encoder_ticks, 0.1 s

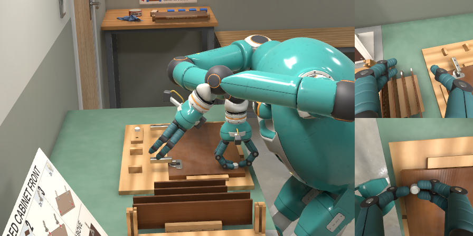R joints 121 8 -72 96 -91 92 -56, 294 180 830, -1 1 -100, 99 -17 -1, 13, tips 0 -17 130, 12 14 131, -12 14 130. L joints 99 110 -57 123 -82 53 -70, 532 307 983, 58 -26 -77, -41 -91 0, 70, tips 0 44 146, 12 -43 146, -12 -43 147. Torso joints 354. Base. Camera 756 1678 1585, -18 -92 -36, -98 20 -3
3428,2136,1226,3144,1013,3097,1410,13,0,-17,130,12,14,131,-12,14,130,3171,3303,1404,3445,1110,2655,1252,70,0,44,146,12,-43,146,-12,-43,147,354,0,0,2048

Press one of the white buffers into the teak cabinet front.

3431,2137,1229,3144,1017,3099,1410,7,0,-13,130,12,12,131,-12,9,130,3171,3304,1404,3445,1110,2655,1252,70,0,44,146,12,-43,146,-12,-43,146,354,0,0,2048
